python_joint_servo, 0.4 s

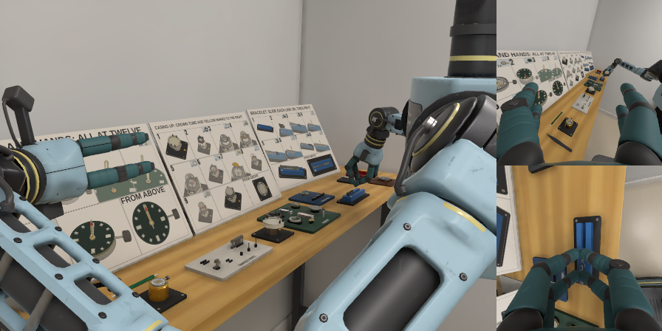R joints 119 129 -106 89 -109 73 -20, 234 -736 66, 31 -27 -91, -89 27 -38, 0, tips 19 -6 130, 19 7 130, -19 6 130, -19 -7 130. L joints 34 41 -6 90 -55 83 -137, 507 191 280, 10 -99 -7, -97 -11 22, 112, tips 19 66 131, 19 -66 131, -19 -66 131, -19 66 131. Torso joints 711. Base. Camera 152 664 397, 29 -93 -21, -95 -30 1
right.servo_j([2.085, 2.244, -1.850, 1.551, -1.908, 1.274, -0.342])
right.gripper.move(0.000)
right.move_thumb(0.019, -0.006, 0.130)
right.move_index(0.019, 0.007, 0.130)
right.move_middle(-0.019, 0.006, 0.130)
right.move_ring(-0.019, -0.007, 0.130)
left.servo_j([0.592, 0.719, -0.099, 1.565, -0.961, 1.451, -2.388])
left.gripper.move(0.112)
left.move_thumb(0.019, 0.066, 0.131)
left.move_index(0.019, -0.066, 0.131)
left.move_middle(-0.019, -0.066, 0.131)
left.move_ring(-0.019, 0.066, 0.131)
torso.move(0.711)
base.move(0.000, 0.000, 0.000)

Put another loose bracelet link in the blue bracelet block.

right.servo_j([2.082, 2.238, -1.820, 1.557, -1.907, 1.305, -0.341])
right.move_thumb(0.019, -0.004, 0.130)
right.move_index(0.019, 0.003, 0.129)
right.move_middle(-0.019, 0.003, 0.129)
right.move_ring(-0.019, -0.003, 0.128)
left.servo_j([0.591, 0.718, -0.099, 1.565, -0.961, 1.451, -2.389])
